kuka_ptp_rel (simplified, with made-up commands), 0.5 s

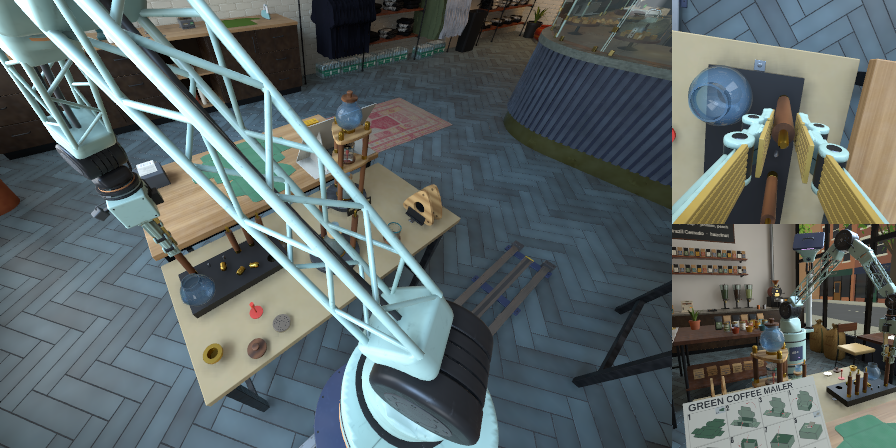R joints -23 42 103 0 35 -67, 747 299 935, 0 0 -100, 100 0 0, 27. Torso joints 154. Base. Camera 43 163 1581, 53 -40 -75, -60 -80 0

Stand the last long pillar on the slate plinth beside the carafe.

PTP_REL {A1 0.01, A2 -0.79, A3 -0.19, A4 -0.03, A5 1.01, A6 0.02}
GRIP(0.0)
